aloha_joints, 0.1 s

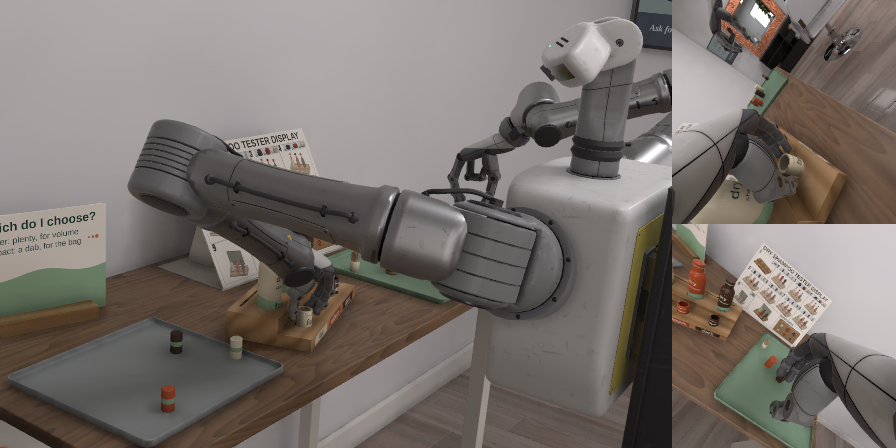R joints 59 127 -70 138 80 -36 41, 446 -502 1051, 0 0 -100, 100 1 0, 37, tips 14 24 134, 26 77 136, 7 78 136, -11 44 71. L joints 93 40 -108 115 42 -18 31, 556 -89 894, 27 -10 -96, 7 99 -8, 35, tips 14 -25 134, 26 -76 135, 7 -77 135, -11 -44 66. Torso joints 679. Base. Camera -295 1131 1497, 52 -80 -28, -82 -56 7
[1.627, 0.690, -1.882, 2.004, 0.727, -0.316, 0.542, 0.34, 0.014, -0.025, 0.134, 0.026, -0.076, 0.135, 0.007, -0.077, 0.135, -0.011, -0.044, 0.066, 1.036, 2.219, -1.227, 2.409, 1.404, -0.633, 0.709, 0.36, 0.014, 0.024, 0.134, 0.026, 0.077, 0.136, 0.007, 0.078, 0.136, -0.011, 0.044, 0.071, 0.679, 0.000, 0.000, 0.000]

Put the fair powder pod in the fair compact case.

[1.728, 0.695, -1.913, 2.051, 0.812, -0.365, 0.578, 0.35, 0.014, -0.024, 0.134, 0.025, -0.077, 0.135, 0.007, -0.078, 0.135, -0.011, -0.043, 0.070, 1.036, 2.220, -1.229, 2.409, 1.405, -0.631, 0.708, 0.36, 0.014, 0.024, 0.134, 0.026, 0.078, 0.136, 0.008, 0.078, 0.136, -0.011, 0.044, 0.071, 0.679, 0.000, 0.000, 0.000]
